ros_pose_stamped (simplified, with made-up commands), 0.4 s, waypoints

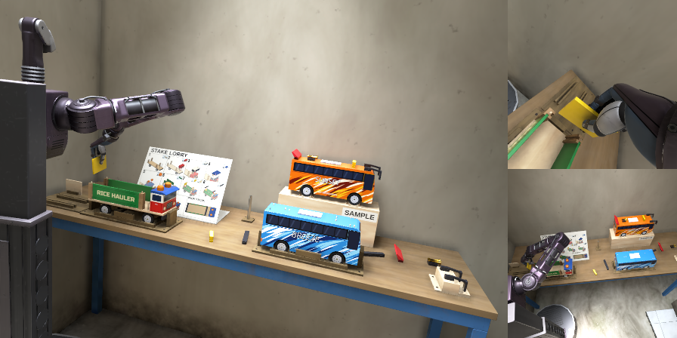R 371 -68 1000, 12 -3 -99, 19 98 -1, 2, tips 13 31 104, 20 45 105, 5 46 105, -9 35 48, -18 35 44. Base. Camera -1118 -795 1358, 98 5 -20, 7 -99 11
pose: {position: {x: 0.3711, y: -0.0679, z: 1.0000}, orientation: {x: 0.095, y: 0.994, z: -0.009, w: 0.061}}
gripper: {position: 0.0022}
thumb: {thumb_x: 0.0126, thumb_y: 0.0307, thumb_z: 0.1044}
index: {index_x: 0.0198, index_y: 0.0450, index_z: 0.1054}
middle: {middle_x: 0.0052, middle_y: 0.0460, middle_z: 0.1049}
ring: {ring_x: -0.0087, ring_y: 0.0353, ring_z: 0.0479}
little: {little_x: -0.0183, little_y: 0.0353, little_z: 0.0436}
base: {forward: 0.0000, left: 0.0000, turn_left: 0.000}

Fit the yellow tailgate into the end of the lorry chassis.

pose: {position: {x: 0.3714, y: -0.0671, z: 0.9710}, orientation: {x: 0.125, y: 0.990, z: -0.013, w: 0.069}}
gripper: {position: 0.0006}
thumb: {thumb_x: 0.0137, thumb_y: 0.0387, thumb_z: 0.1021}
index: {index_x: 0.0193, index_y: 0.0399, index_z: 0.1035}
middle: {middle_x: 0.0050, middle_y: 0.0436, middle_z: 0.1036}
ring: {ring_x: -0.0089, ring_y: 0.0355, ring_z: 0.0478}
little: {little_x: -0.0181, little_y: 0.0353, little_z: 0.0435}
base: {forward: 0.0002, left: 0.0000, turn_left: 0.000}
